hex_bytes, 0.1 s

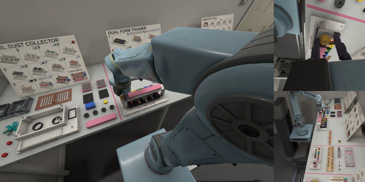R -58 388 301, 0 100 0, -74 0 67, 35. Base. Camera 501, 0 75 66, 100 0 0

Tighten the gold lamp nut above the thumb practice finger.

800800800800800800BFB800800800
